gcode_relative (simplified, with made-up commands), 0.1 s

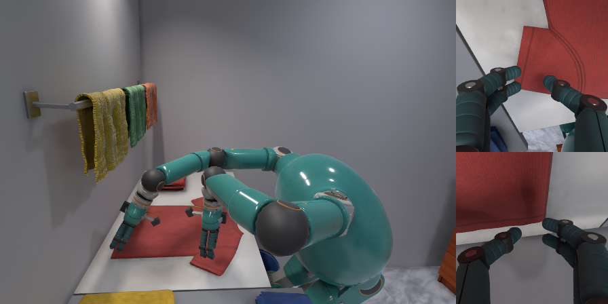R 722 108 823, 46 12 -88, -4 99 11, 26, tips 0 -22 146, 12 21 147, -12 21 147. L 429 171 842, 0 0 -100, -34 -94 0, 28, tips 0 23 146, 12 -22 147, -12 -22 147. Base. Camera 473 824 1356, -11 -95 -29, -99 10 6

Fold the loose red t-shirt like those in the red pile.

T1 G91 G1 X-0.1 Y0.0 Z-2.0 A0.0 B0.0 C0.0 S26.4
T2 G91 G1 X0.0 Y0.0 Z-3.0 A0.0 B0.0 C0.0 S28.4
